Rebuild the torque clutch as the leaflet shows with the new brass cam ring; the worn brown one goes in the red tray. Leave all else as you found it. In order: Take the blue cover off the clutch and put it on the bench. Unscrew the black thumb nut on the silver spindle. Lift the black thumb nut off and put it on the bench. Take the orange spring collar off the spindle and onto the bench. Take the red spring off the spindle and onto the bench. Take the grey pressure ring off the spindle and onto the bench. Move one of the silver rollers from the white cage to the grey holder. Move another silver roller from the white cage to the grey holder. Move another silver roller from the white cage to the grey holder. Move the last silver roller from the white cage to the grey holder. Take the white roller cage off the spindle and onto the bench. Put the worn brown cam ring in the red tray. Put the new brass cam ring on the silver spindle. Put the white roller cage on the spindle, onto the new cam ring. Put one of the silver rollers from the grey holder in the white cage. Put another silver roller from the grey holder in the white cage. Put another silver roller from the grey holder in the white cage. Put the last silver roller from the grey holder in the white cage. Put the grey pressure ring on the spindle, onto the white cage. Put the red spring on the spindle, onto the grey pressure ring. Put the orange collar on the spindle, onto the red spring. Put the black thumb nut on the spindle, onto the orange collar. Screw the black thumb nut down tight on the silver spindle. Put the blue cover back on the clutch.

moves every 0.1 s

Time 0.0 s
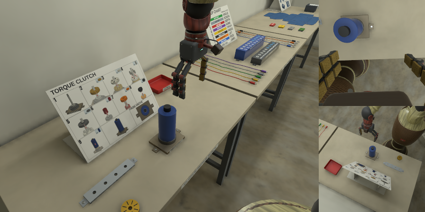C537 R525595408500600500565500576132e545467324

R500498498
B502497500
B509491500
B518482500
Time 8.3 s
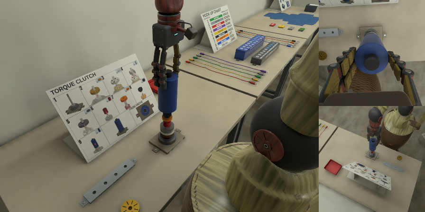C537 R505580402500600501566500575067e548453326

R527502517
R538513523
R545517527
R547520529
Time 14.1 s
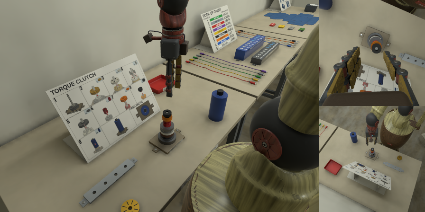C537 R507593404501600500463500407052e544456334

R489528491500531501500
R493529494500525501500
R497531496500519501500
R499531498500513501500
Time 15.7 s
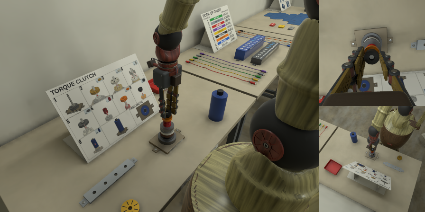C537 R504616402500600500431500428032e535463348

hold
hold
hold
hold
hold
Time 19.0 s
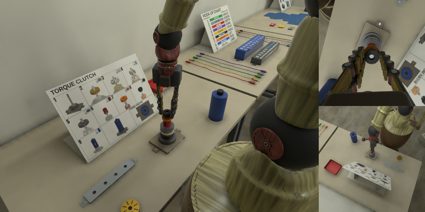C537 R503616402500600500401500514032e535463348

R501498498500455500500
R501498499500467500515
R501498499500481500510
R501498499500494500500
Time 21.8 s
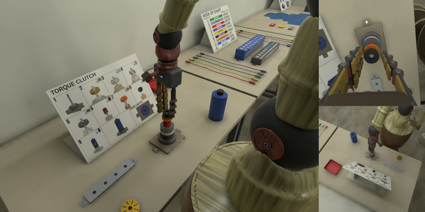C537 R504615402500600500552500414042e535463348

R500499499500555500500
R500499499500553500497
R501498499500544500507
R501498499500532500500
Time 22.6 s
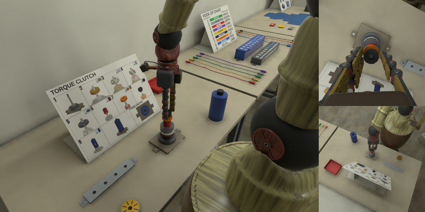C537 R504615402500600499474500403039e535463348

hold
hold
hold
hold
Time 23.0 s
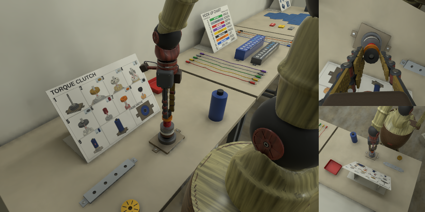C537 R503615402500600500475500403033e535463348

hold
hold
hold
R501499498500500500492
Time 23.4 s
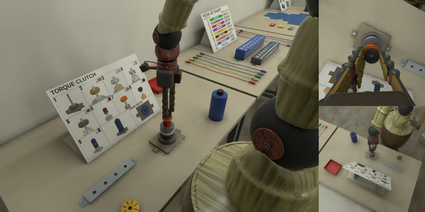C537 R503615402500600500475500403032e535463348

hold
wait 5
R501499498500489500500
R501498498500476500500
R501498498500462500500
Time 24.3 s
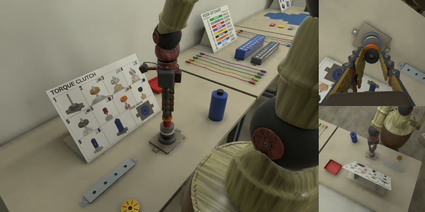C537 R503615402500600500491500400032e535463348

R501498498500451500500
R501498498500446500500
R501498499500445500500
R501498499500444500500
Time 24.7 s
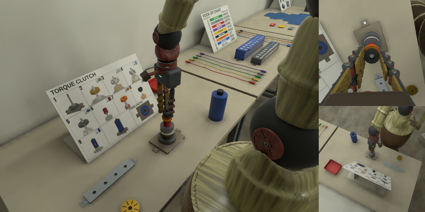C537 R503615402500600500560500420032e535463348

R501498499500444500500
R501498499500445500500
R501498499500445500500
R501498499500445500500
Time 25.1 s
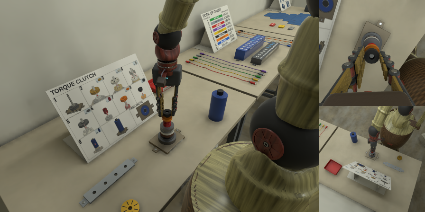C537 R504615402500600500599500489032e535463347

R500498499500445500500
R500498499500445500500
R500498499500445500500
R500498499500445500500
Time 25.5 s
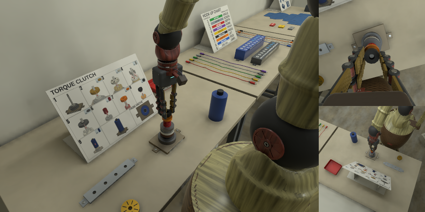C537 R504615402500600500577500564032e535463347

R500498499500445500500
R500498498500445500500
R500498498500445500500
R500499498500445500500
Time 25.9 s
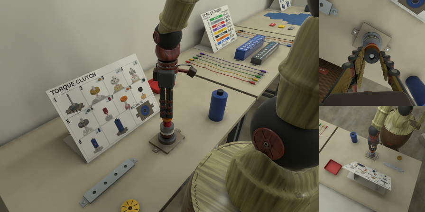C537 R504615402500600500507500600032e536463347

R500499498500445500500
R500499498500445500500
R500499498500445500500
R500499498500445500500
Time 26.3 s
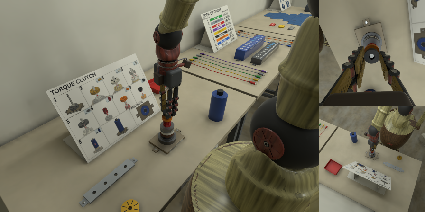C537 R504615402500600500433500574032e536463347

R500499498500445500500
R500499498500445500500
R501499498500447500508
R501499498500456500500
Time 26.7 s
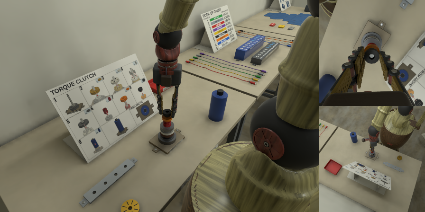C537 R503615402500600500400500504032e536463347

R501499498500468500514
R501499498500482500510
hold
R500498499500509500500
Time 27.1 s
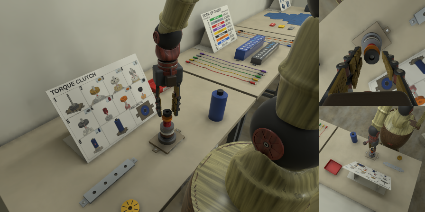C537 R504615402500600500404500474046e536463347

R500498500500523500500
R501498500500538500500
R501499499500549500500
R501499499500554500500
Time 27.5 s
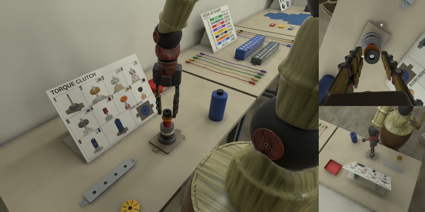C537 R503615402500600500403500523042e536463347

R501499499500555500500
R501498500500556500500
R501498500500555500500
R500498500500555500500
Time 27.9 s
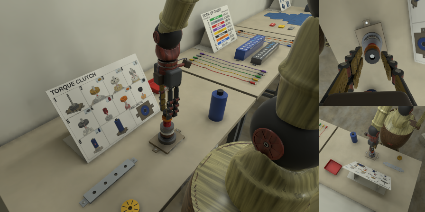C537 R504615402500600500450500587042e536463347

R500499499500555500500
R501499499500555500500
R501499499500555500500
R501498499500555500500
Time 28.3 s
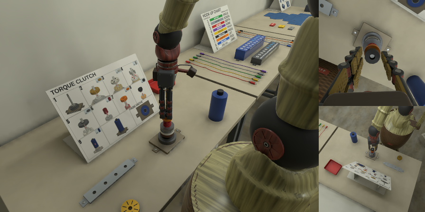C537 R503615402500600500528500596042e536463347

R501499499500555500500
R501499499500555500500
R501499499500555500500
R501498500500555500500
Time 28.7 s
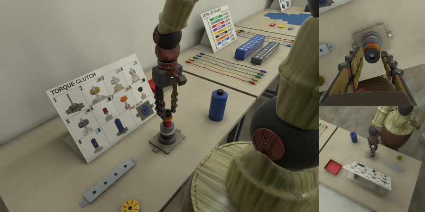C537 R504615402500600500589500546042e535463347

R501498500500556500500
R501498499500556500500
R500499499500555500500
R500499499500555500500
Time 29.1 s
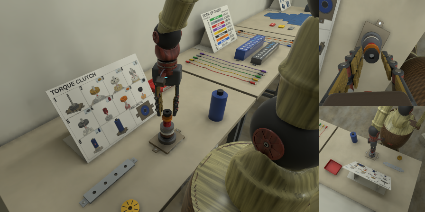C537 R503615402501600500595499467042e535463347

R501499499500555500500
R501498499500555500500
R501498499501555500500
R501498499501555500500
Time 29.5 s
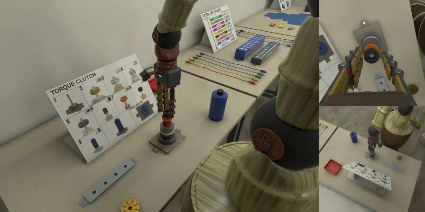C537 R503615402501600500542500409042e535463347

R501499499500553501497
R501499500500544501507
R501499500500532500500
R500499499500517500500
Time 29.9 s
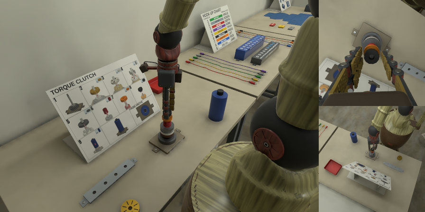C537 R504615402500600500479500402042e536463347

R500499499500506500500
hold
R501498499500500500486
hold
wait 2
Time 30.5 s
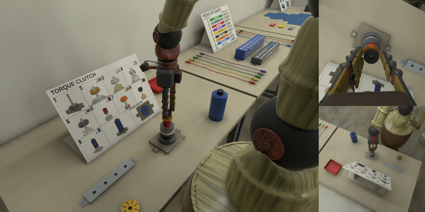C537 R503615402500600500474500404039e536463347

hold
hold
hold
hold
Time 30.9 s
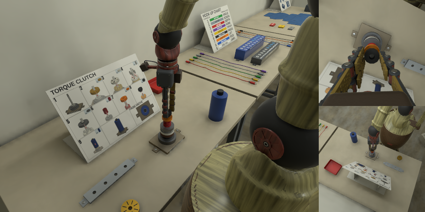C537 R503615402500600500474500404032e536463347

R501499498500500500492
hold
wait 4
R501499498500488500500
R501499498500475500500
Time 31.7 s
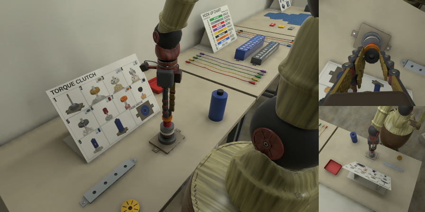C537 R503615402500600500480500402032e536463347

R501499498500461500500
R501499498500451500500
R501499498500446500500
R501499498500445500500
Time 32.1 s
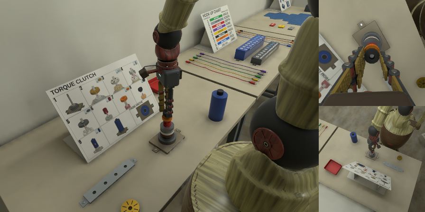C537 R503615402500600500543500410032e536463347

R501499498500444500500
R501499498500444500500
R501499499500444500500
R501499499500444500500
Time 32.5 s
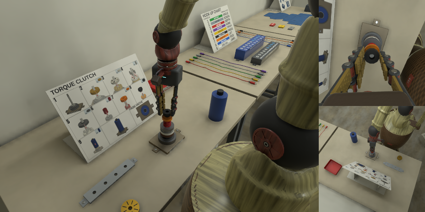C537 R504615402500600500595500469032e536463347

R501499499500444500500
R501499499500445500500
R501499499500445500500
R500499499500445500500
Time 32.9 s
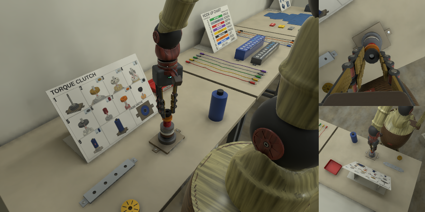C537 R504615402500600500588500548032e536463347

R500499498500445500500
R500499498500445500500
R500499498500445500500
R500499498500445500500
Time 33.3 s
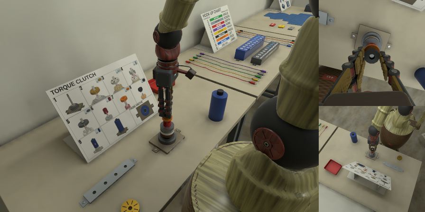C537 R504615402500600500527500596032e536463347

R500499498500445500500
R500499498500445500500
R500499498500445500500
R500499498500445500500
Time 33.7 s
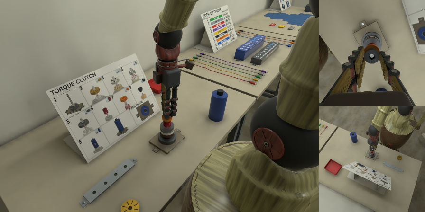C537 R504615402500600500449500586032e536463347

R500499498500445500500
R500499498500445500500
R500499498500444500500
R501499498500446500508
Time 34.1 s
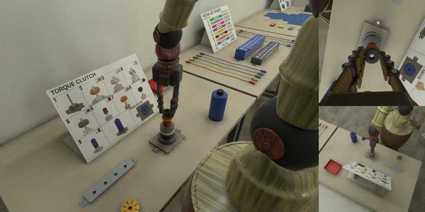C537 R504615402500600500403500522032e536463347

R501499498500456500500
R501499498500468500514
R501499498500482500510
hold
